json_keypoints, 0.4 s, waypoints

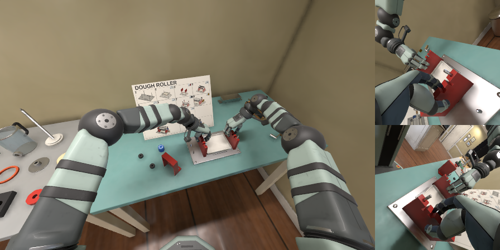R 605 -244 934, 3 -2 -100, -25 97 -3, 28, tips 13 19 104, 20 59 105, 5 60 105, -8 34 53. L 565 -84 934, 2 1 -100, -23 97 0, 27, tips 12 -19 104, 19 -59 106, 6 -59 106, -8 -34 54. Base. Camera 137 -3 1480, 70 -1 -72, -2 -100 0
{"right": {"points": [600.9, -240.9, 1053.9, 611.0, -266.7, 934.8, 599.0, -220.3, 933.3], "thumb": [12.6, 18.8, 104.4], "index": [19.9, 59.1, 105.5], "middle": [4.8, 59.5, 105.5], "ring": [-8.3, 34.0, 53.4]}, "left": {"points": [562.6, -85.3, 1054.3, 559.5, -61.3, 934.5, 570.4, -107.1, 934.3], "thumb": [12.1, -19.5, 104.3], "index": [19.4, -59.0, 105.6], "middle": [5.5, -59.2, 105.5], "ring": [-8.4, -33.6, 54.1]}, "base": [0.0, 0.0, 0.000]}

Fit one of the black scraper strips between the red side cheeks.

{"right": {"points": [601.0, -240.3, 1067.6, 611.1, -265.8, 948.4, 599.2, -220.0, 947.0], "thumb": [12.6, 19.0, 104.4], "index": [19.9, 59.5, 105.5], "middle": [4.9, 59.2, 104.8], "ring": [-8.3, 33.5, 55.5]}, "left": {"points": [562.3, -85.4, 1068.5, 559.3, -61.6, 948.6, 570.1, -107.1, 948.4], "thumb": [12.2, -18.9, 104.2], "index": [20.3, -58.6, 105.4], "ring": [-8.4, -33.7, 54.7]}}
